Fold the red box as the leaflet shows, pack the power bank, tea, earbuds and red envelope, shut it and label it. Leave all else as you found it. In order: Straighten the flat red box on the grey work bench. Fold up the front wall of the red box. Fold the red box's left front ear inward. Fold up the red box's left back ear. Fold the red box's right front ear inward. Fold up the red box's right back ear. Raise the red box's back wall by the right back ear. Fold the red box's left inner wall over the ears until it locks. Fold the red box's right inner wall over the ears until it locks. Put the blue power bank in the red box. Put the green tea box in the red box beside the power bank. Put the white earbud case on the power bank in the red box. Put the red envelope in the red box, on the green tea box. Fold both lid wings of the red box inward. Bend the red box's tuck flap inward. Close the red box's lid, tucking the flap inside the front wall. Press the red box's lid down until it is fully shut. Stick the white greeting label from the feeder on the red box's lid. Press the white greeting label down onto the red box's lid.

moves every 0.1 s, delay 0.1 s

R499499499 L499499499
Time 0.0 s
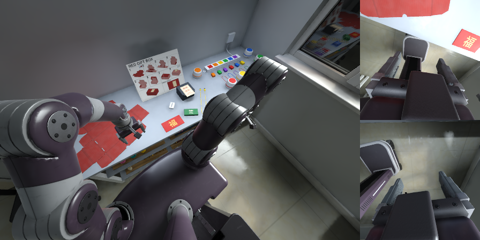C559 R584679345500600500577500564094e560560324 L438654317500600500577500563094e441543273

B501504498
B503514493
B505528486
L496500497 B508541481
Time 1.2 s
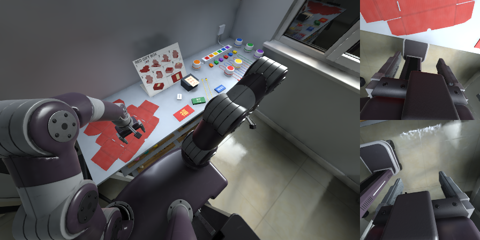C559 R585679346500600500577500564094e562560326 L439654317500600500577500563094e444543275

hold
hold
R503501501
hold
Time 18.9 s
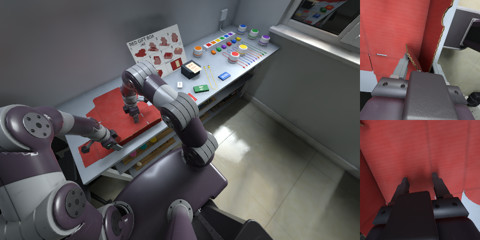C559 R424674355484598487438500578061e470568331 L412665309505600504562500421054e424549273

L464497479499497499500
L463497487499493499500
L466498499500482500500
L469498509500470500500
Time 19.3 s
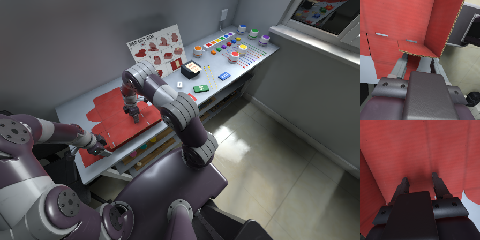C559 R424674355484598487438500578061e470568331 L398664301507600505565499424060e416548268

L471498517499465499500
L471498521500464499500
L473500524500464499500
L477501527500464498500
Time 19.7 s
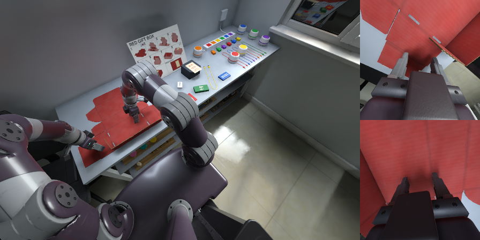C559 R424674355484598487438500578061e470568331 L385663306505600507593498464060e410552270

L479502530500463498500
L482504532501464499500
L484505533501464499500
L485506534500465499500
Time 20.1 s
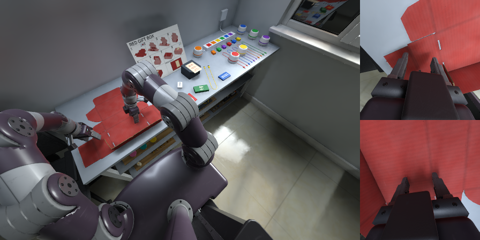C559 R424674355484598487438500578061e470568331 L376664319504599509598495518060e405559276

L487511529500471499500
L489517523501479500500
L494519514501488500500
L499518506
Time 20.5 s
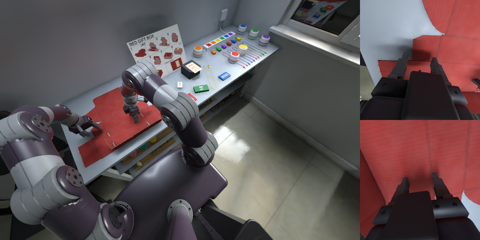C559 R424674355484598487438500578061e470568331 L369669331501599510581493558060e402569283

L501511501
hold
L501503500
hold
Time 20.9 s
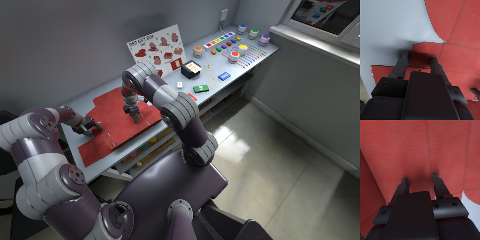C559 R424674355484598487438500578061e469568331 L369673333500599510579493562060e401573285

hold
L504502502
L507500505
L508496505
L505490503
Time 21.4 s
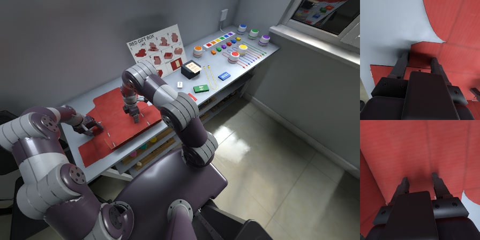C559 R424674355484598487438500578061e470568331 L370673334500599510579494562060e402573285

L504485503
L505482504
L508481506
L510481508
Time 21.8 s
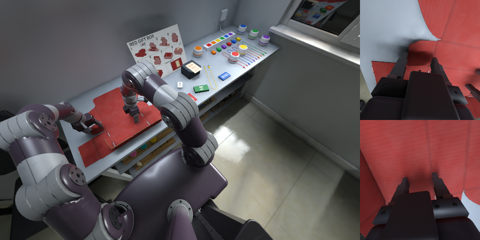C559 R424674355484598487438500578061e470568331 L371668334500599510579494561061e404569284

L512482509
L514483511
L517486513
L518489514
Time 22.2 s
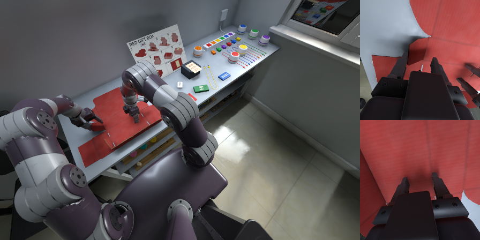C559 R424674355484598487438500578061e470568331 L375660338500600510579494561061e408565284

L519493514
L520497515501500499473
L517501513
L512505509
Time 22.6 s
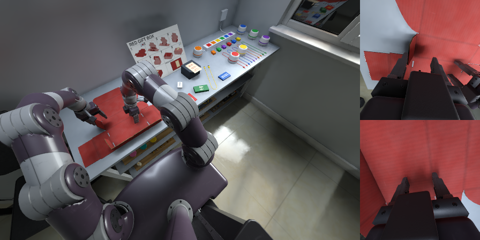C559 R424674355484598487438500578061e470568331 L382655343500599510579494562056e412564286

L512508508
L514511510
L514515513501501501500
L511519514503501502500
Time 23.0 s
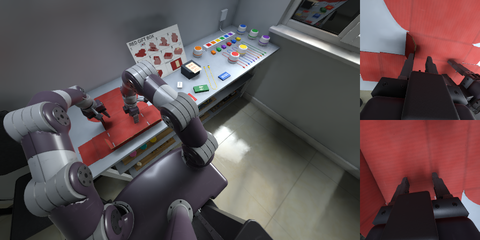C559 R423674355484598487438500578061e469568331 L388657348500599511578493562033e414566289

L506521513504500502500
L502520510504500502500
L500519506503500502500
L498516502
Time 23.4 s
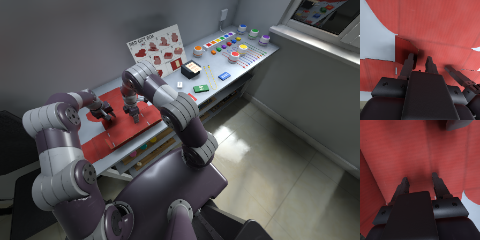C559 R424674355484598487438500578061e470568331 L391666353497599515579493561033e416571292

L498511500501500501500
hold
L496492498
L492482496501500501500
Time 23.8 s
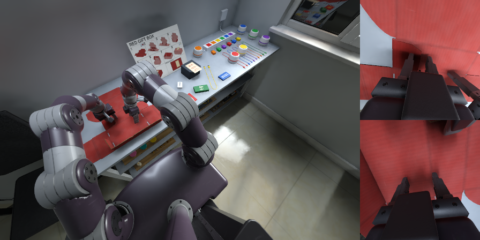C559 R424674355484598487438500578061e470568331 L390671354496599516579493561033e416574293

L486478493
L482479489501500501508
L482480485500500499500
L483482482498500498500
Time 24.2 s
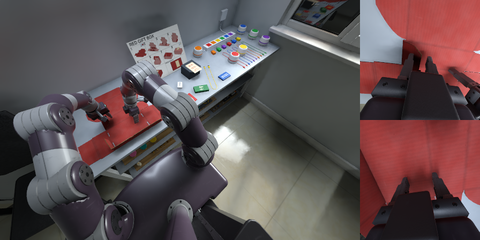C559 R424674355484598487438500578061e470568331 L385663350495598518579493561033e414568289

L490488487
hold
L500499500499500500500
hold
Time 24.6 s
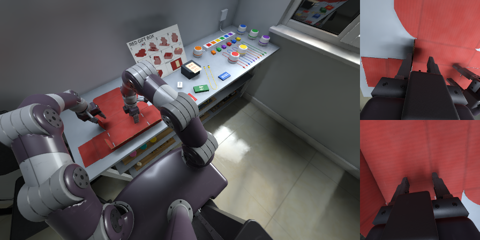C559 R424674355484598487438500578061e470568331 L380657345496599516579493561041e412564285

L500500500
hold
hold
L504484496500504500540
R503506499 L508470492500510501540
